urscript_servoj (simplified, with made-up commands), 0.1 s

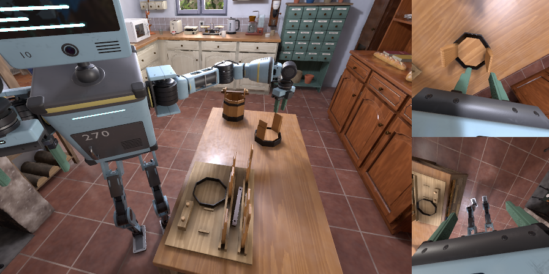R joints 127 27 -67 103 -70 115 -98, 417 -113 1185, 0 0 -100, 0 -100 0, 110. L joints 112 114 -83 60 88 -95 136, 105 832 993, 0 -1 -100, -16 99 -1, 41. Torso joints 435. Base. Camera 836 159 1510, -75 26 -61, 34 94 -2
right: servoj([2.2160, 0.4792, -1.1684, 1.7918, -1.2243, 2.0066, -1.7066])
right: rq_move(0)
left: servoj([1.9600, 1.9862, -1.4560, 1.0498, 1.5328, -1.6637, 2.3696])
left: rq_move(161)
set_torso([0.435])
set_base([0.000, 0.000, 0.0000])

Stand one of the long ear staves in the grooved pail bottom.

left: servoj([1.9868, 2.0296, -1.4030, 1.2963, 1.5242, -1.7419, 2.4128])
set_base([0.000, 0.000, -0.0002])
